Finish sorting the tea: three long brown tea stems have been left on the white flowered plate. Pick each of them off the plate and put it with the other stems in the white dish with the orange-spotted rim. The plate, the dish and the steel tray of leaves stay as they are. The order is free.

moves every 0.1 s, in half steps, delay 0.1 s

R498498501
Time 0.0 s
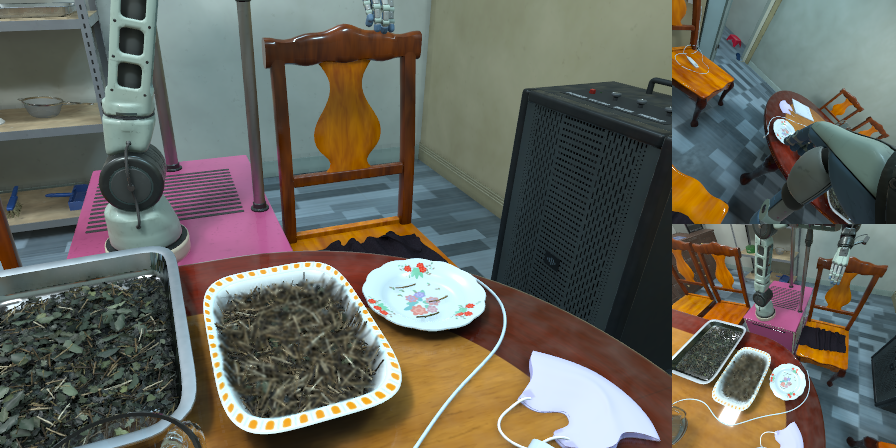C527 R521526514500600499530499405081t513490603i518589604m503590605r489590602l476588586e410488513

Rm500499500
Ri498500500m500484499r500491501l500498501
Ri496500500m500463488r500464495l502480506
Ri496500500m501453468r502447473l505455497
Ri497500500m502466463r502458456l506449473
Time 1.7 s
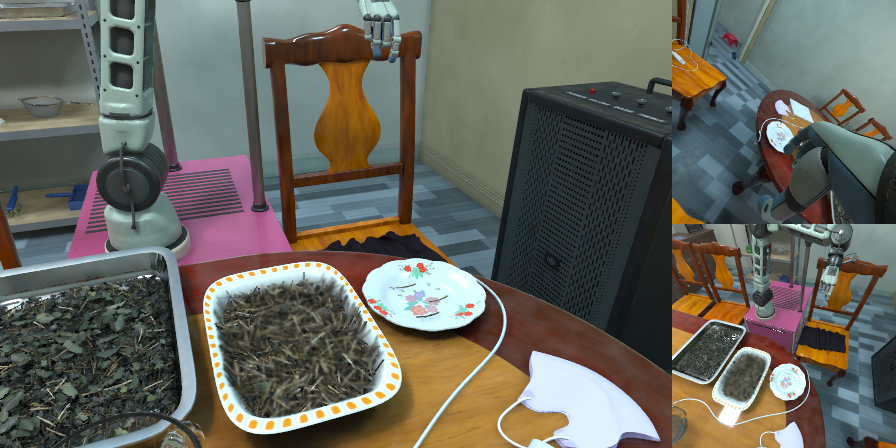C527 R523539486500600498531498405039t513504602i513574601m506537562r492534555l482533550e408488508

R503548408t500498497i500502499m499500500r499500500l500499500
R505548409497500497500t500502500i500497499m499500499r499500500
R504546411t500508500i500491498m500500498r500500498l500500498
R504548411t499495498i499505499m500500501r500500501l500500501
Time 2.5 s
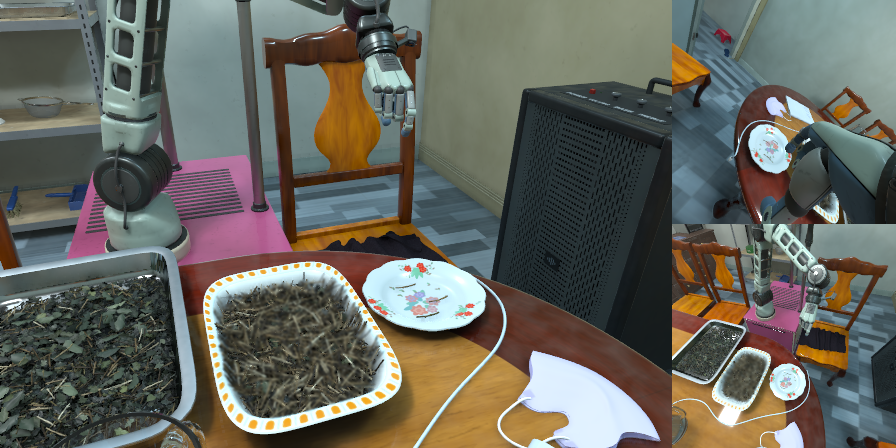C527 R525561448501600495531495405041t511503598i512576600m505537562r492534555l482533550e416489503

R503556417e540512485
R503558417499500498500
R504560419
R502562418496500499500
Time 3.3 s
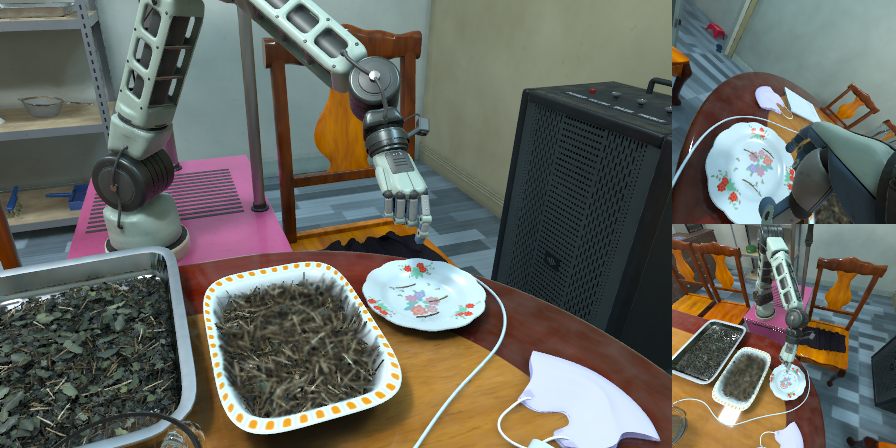C527 R527589412502600493531493405041t513503599i512576599m505537562r492534555l482533550e436497492

R502552455498500500500
R500536471
R500522484
R499506496498500500500
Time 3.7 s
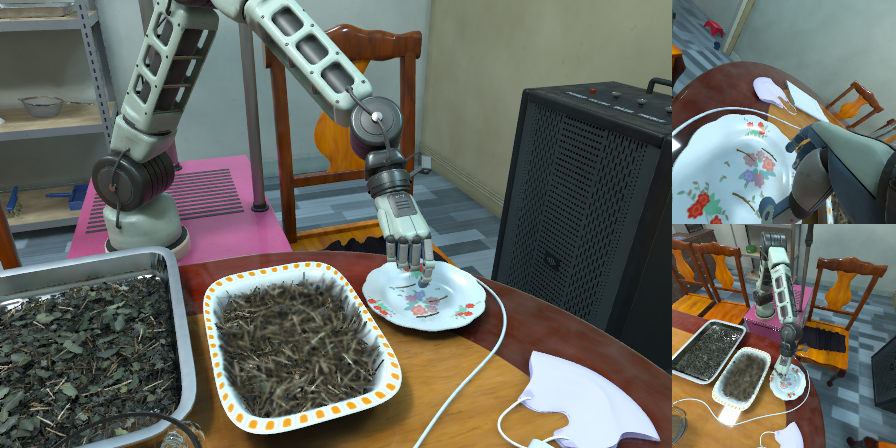C527 R527600403502600492531492405041t513503599i512576599m505537562r492534555l482533550e445502487

hold
hold
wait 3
R497494503
hold
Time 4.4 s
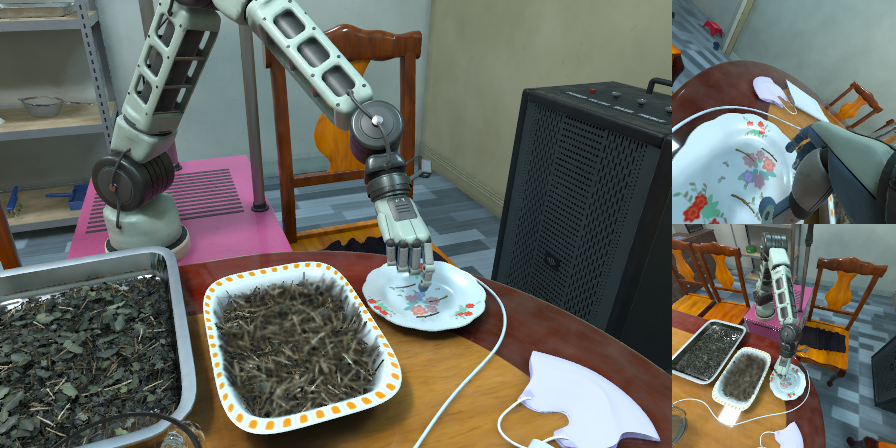C527 R527600402502600492531491405041t513503599i512576599m505537562r492534555l482533550e446503487

hold
R500500502
R504504507500498498500
R509508512500496498500
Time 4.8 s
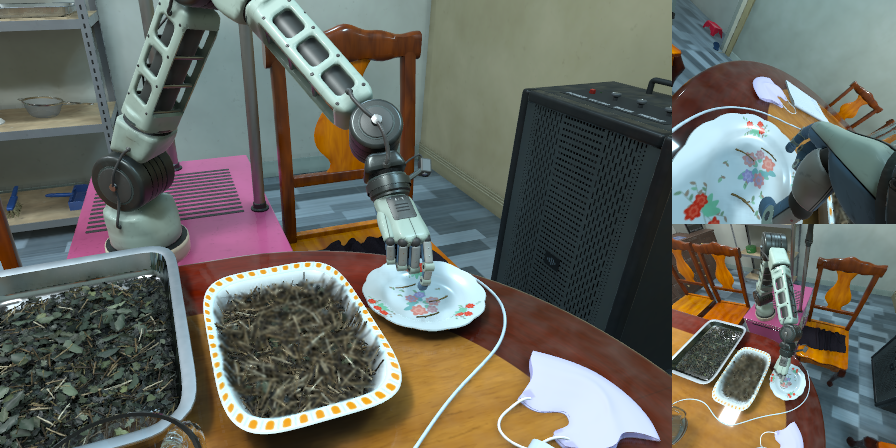C527 R527600403502600492531491405041t513503599i512576599m505537562r492534555l482533550e445503487

R511514515500496500500
R509518514500496500500
R504516509
R501510504500498500500
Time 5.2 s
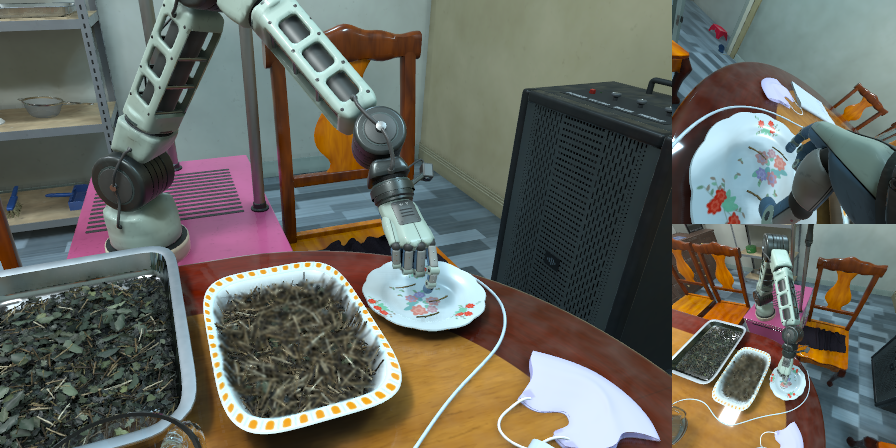C527 R530604405503600492534491406041t513503599i512576599m505537562r492534555l482533550e447504488

R500504502
hold
R498498501
hold
hold
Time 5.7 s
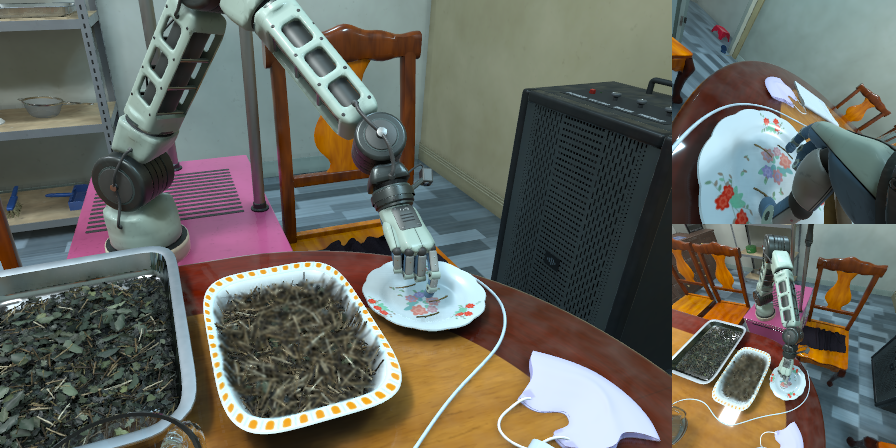C527 R530606406503600492535491407041t513503599i512576599m505537562r492534555l482533550e448504488

R500500502
R500504502
R498504501
R498504501
R500504502
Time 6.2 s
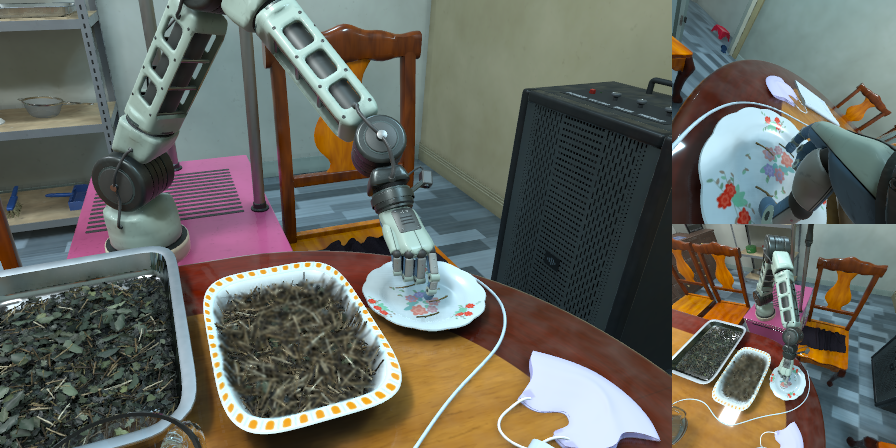C527 R530607406503600492535491407041t513503599i512576599m505537562r492534555l482533550e449505488

R500504502
R498504501
R498504501
R500504502
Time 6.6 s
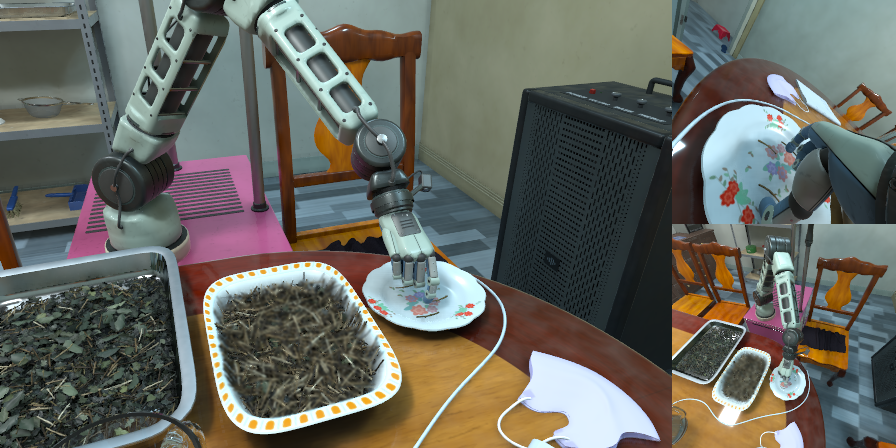C527 R530608406503600492535491407041t513503599i512576599m505537562r492534555l482533550e450505488

R498496501t500499500
hold
hold
hold
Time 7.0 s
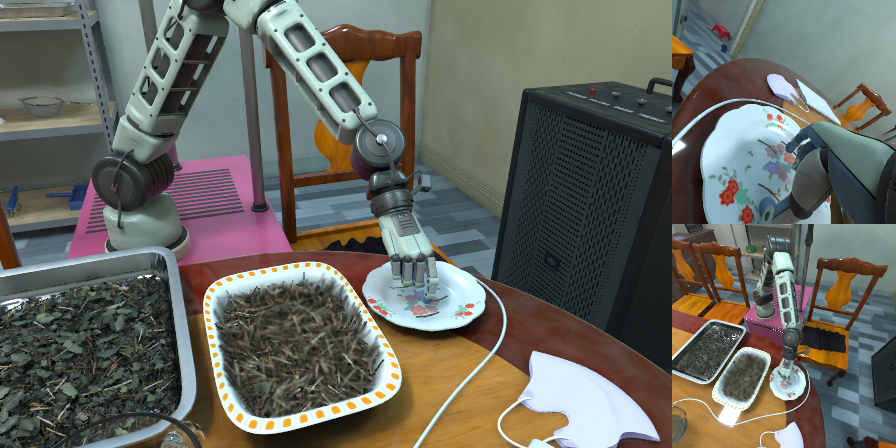C527 R530608406503600492535492407041t512503599i512576599m505537562r492534555l482533550e450505488

hold
hold
R500498500
R500500500
hold
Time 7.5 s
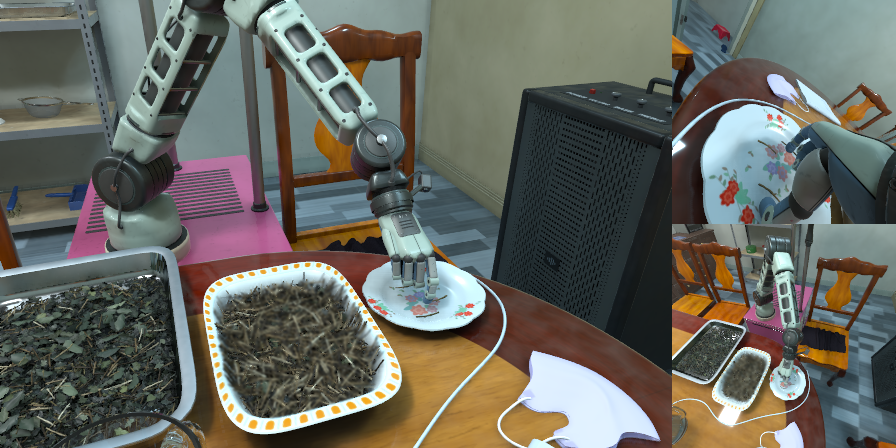C527 R530608406503600492535491407041t512502599i512576599m505537562r492534555l482533550e450506488

hold
hold
hold
hold
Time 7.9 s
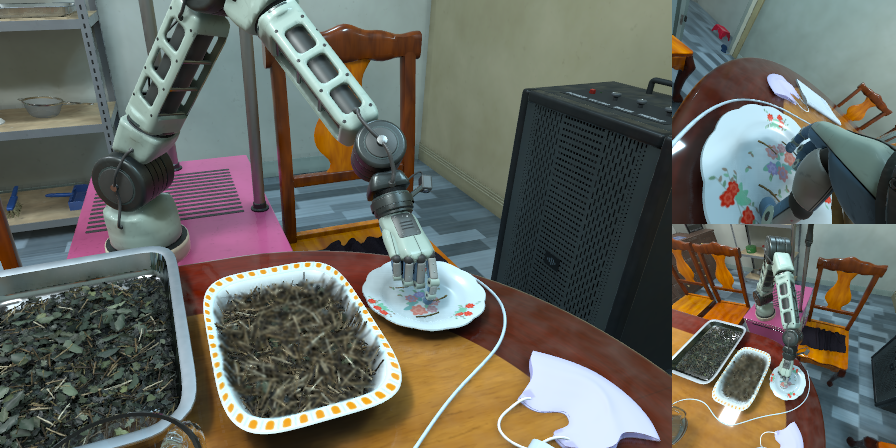C527 R530609406503600492535492407041t513503598i512576599m505537562r492534555l482533550e450506488

R501498496
R505498489
R506496483
R506496483
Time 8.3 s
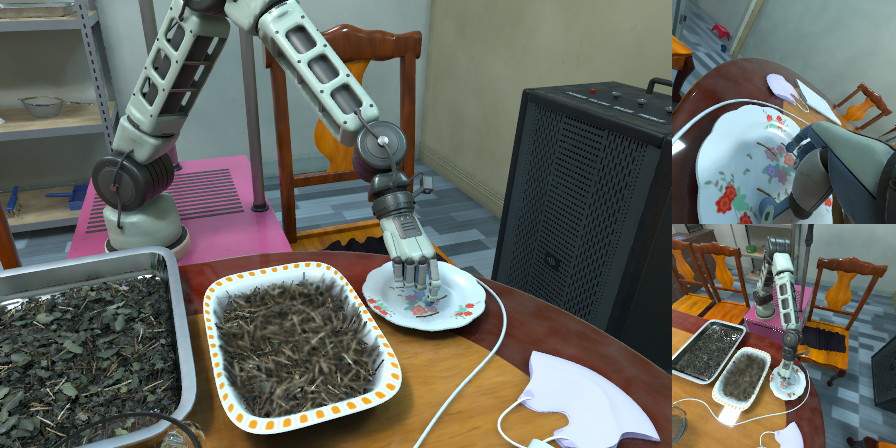C527 R531609404503600492535491407042t512502599i512576599m505537562r492534555l482533550e451506487

R504498482
R504498484
hold
hold
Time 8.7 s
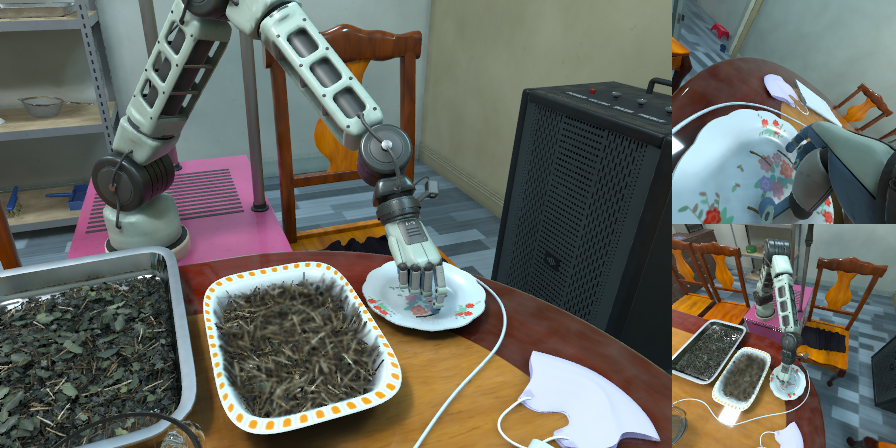C527 R532609400503600492535492407042t513502599i512576599m505537562r492534555l482533550e452507484

R500496502
hold
Rt500503497i500496495
R500494500t501512492i501489492
R498490500498500500500i501489493
R498486500t500509495i501490497
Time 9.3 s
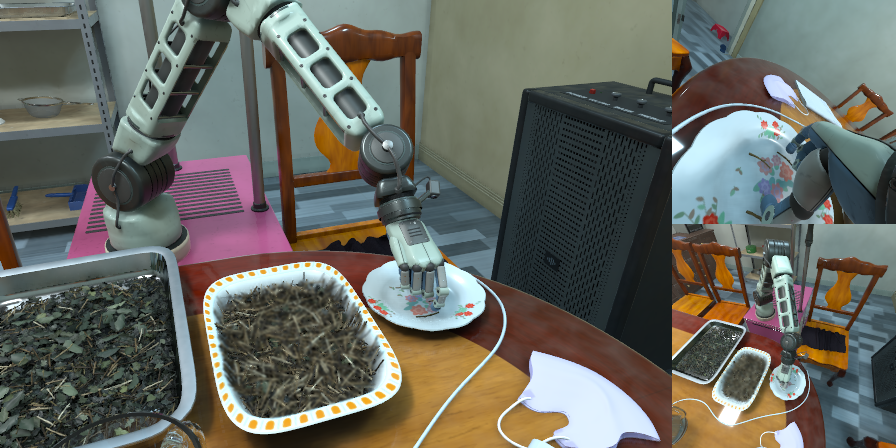C527 R532608400503600492535491407034t513507595i512570595m505537562r492534555l482533550e452507484

R498484500498500500500t501509498i501490499
R497484497499502498500t501511500i501489500
R495486495499502498500i501495500
R494488492498500500500i501496500
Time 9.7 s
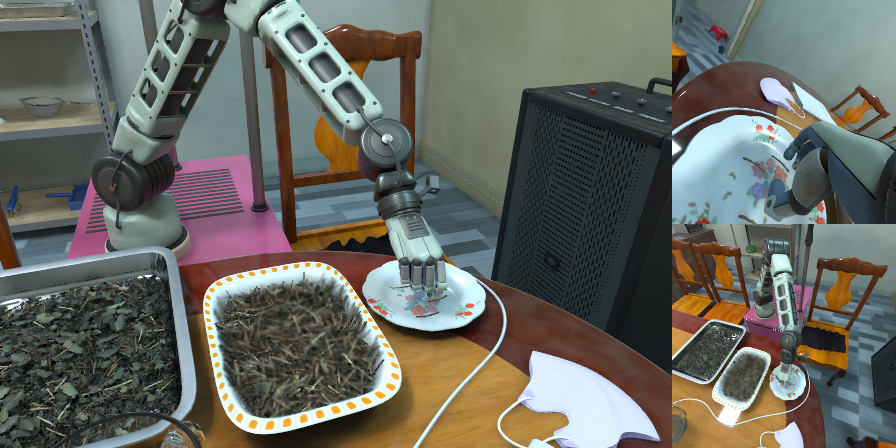C527 R532606399504599491534490406014t514520591i514557592m505537562r492534555l482533550e451507484

R494488490498500500500t500498499i501497499
R494490488498500500500t500501497i501490496m500500498r500500498l500500499
R493492488496500499500t500501500i499499500m501500500r500500501l501500500
R492494490i499501501m500500501r500500501
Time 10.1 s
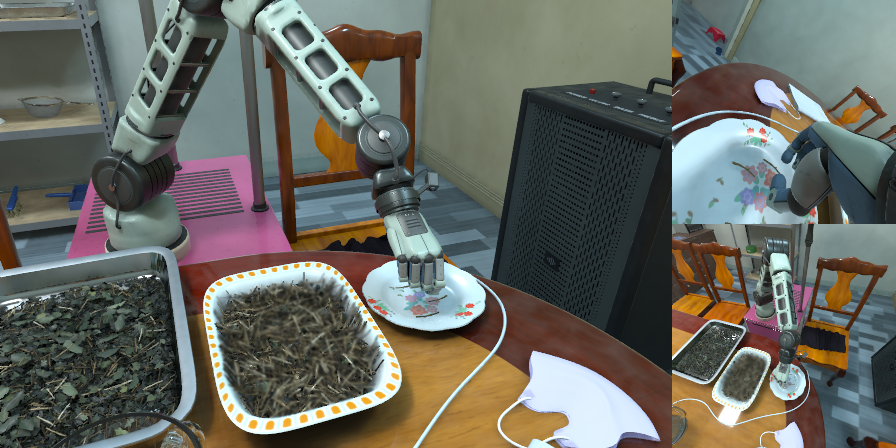C527 R531604397504599489534489407008t514523590i515551590m505537562r492534555l482533550e450506484

R494494490498502500500t500501501i499504502m500500501r500500501
R494496488
R494498490498500500500
R493498494498500500500
